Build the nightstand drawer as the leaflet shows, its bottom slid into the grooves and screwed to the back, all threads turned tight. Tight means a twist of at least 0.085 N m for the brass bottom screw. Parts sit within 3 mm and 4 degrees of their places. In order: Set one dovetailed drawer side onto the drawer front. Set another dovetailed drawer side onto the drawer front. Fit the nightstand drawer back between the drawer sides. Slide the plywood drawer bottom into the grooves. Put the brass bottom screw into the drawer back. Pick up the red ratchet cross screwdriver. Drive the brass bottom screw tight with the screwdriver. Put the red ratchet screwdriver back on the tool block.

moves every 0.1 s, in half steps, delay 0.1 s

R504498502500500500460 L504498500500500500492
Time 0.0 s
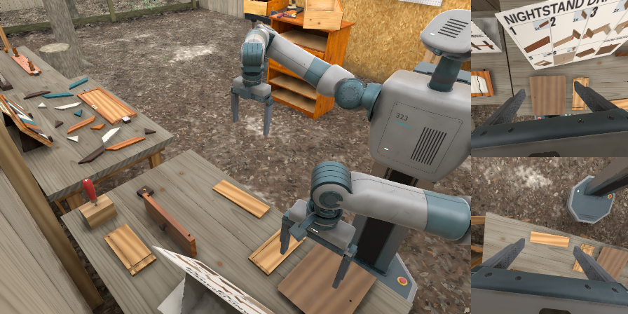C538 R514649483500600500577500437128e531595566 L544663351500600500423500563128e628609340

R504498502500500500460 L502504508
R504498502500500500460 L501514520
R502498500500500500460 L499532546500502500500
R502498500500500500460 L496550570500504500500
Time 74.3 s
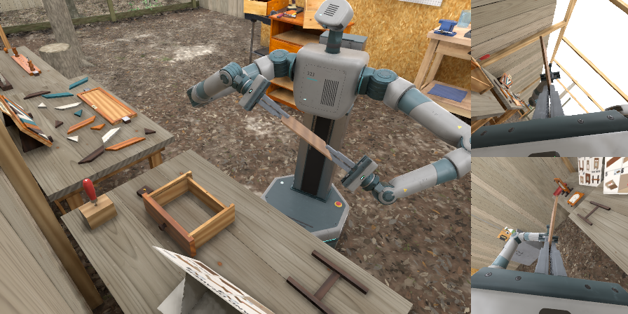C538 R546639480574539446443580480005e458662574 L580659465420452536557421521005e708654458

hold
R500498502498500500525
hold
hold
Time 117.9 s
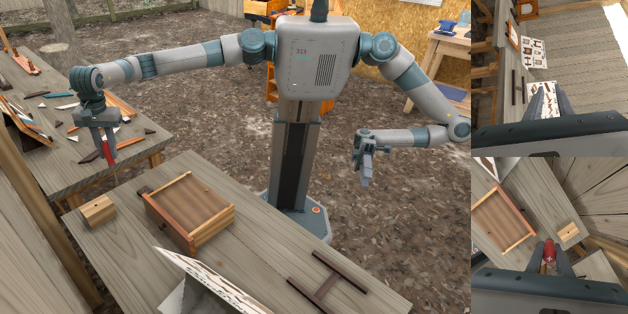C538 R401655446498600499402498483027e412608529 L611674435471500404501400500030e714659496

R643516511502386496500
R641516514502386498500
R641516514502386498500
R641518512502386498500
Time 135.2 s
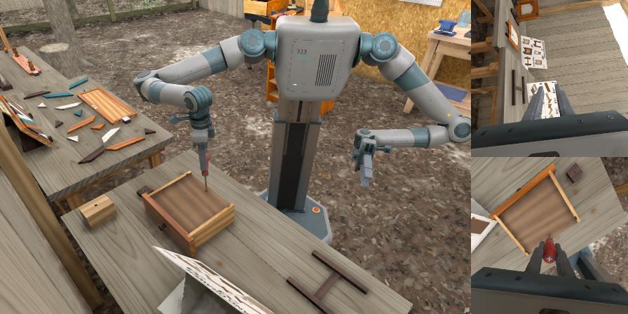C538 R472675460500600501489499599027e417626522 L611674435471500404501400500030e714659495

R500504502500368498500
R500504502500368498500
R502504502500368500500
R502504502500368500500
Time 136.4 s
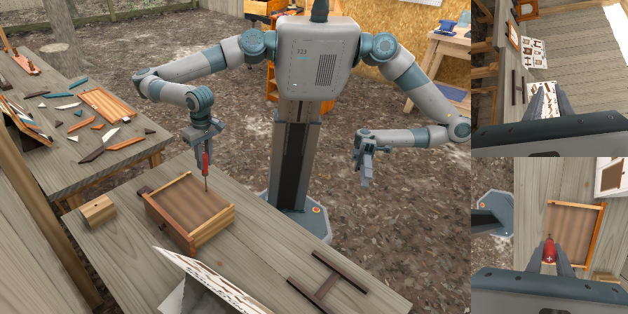C538 R472675460499600500433500426027e417622521 L611674435471500404501400500030e714659495

R500504502500370500500
R500504502500368500500e496488502
R500504502500368500500
R500504502500368500500
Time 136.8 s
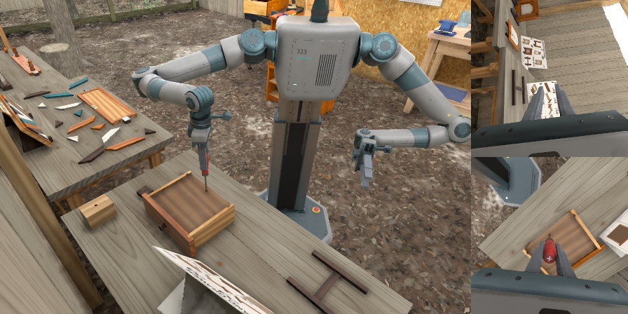C538 R472675460499600500502500400027e416621522 L611674435471500404501400500030e714659495

R500504502498368500500
R502504502498382500500
R502504502498452500500
R502504502500534500500
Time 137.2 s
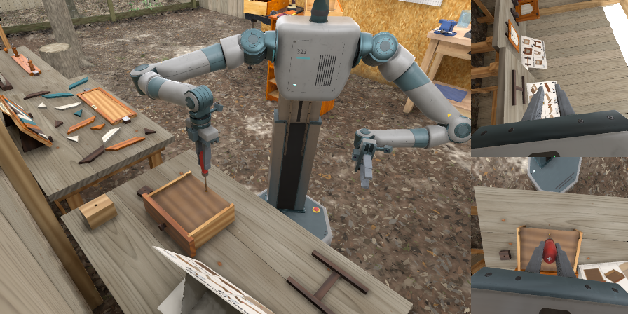C538 R472675460500600499570500429027e416619523 L611674435471500404501400500030e714659495

R502504500500598500500
R502504502500624500500
R502504502500630500500
R500504502498632500500
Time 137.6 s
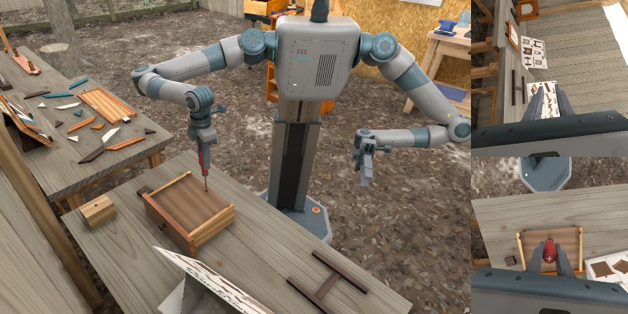C538 R472675460499600500542500409027e416620522 L611674435471500404501400500030e714659495

R500504502498632500500
R500504502498632500500
R500504502500632500500
R500504502500632500500
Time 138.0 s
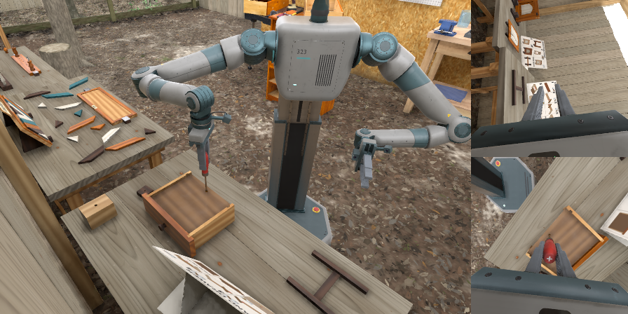C538 R472676460499600500468500405027e416622522 L611674435471500404501400500030e714659495

R500504502500632500500
R500504502500632500500e502504498
R500504502500632500500
R500504502500632500500
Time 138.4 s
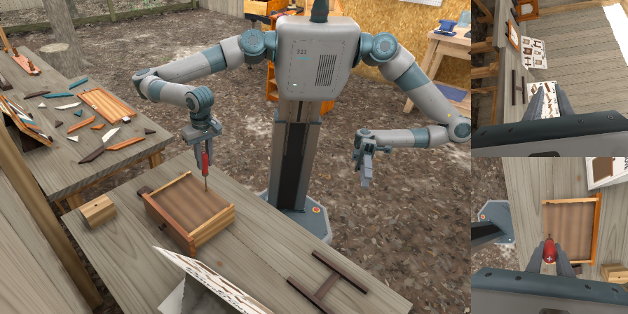C538 R472676459499600501407500463027e417623521 L611674435471500404501400500030e714659495

R500504502500632500500
R500504502500632500500
R502504502500632500500
R502504502500632500500
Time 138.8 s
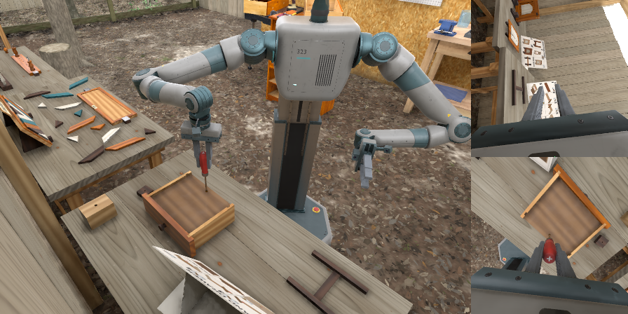C538 R472676459500600501404500528027e417623522 L611674435471500404501400500030e714659495

R502504502500632500500
R500504502500632500500
R500504502500632500500
R500504502500632498500
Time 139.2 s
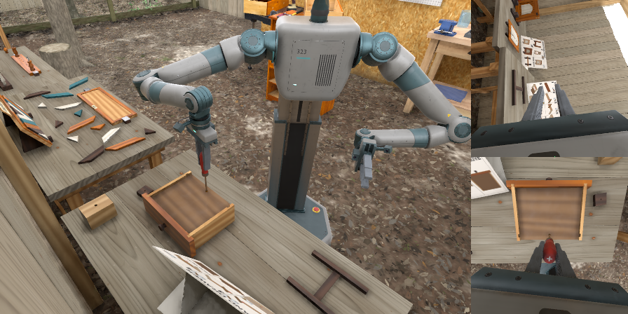C538 R472676459500600501450500587027e417625522 L611674435471500404501400500030e714659495

R500504502500632500500
R502504502500624500500
R502504502500590500500
hold
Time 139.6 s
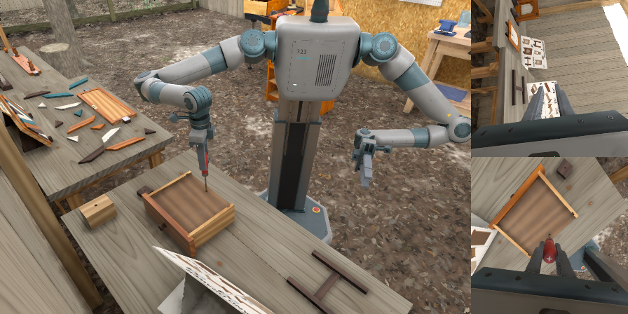C538 R472676460501600500531500595027e418627522 L611674435471500404501400500030e714659495

hold
hold
hold
R502504502500458498500
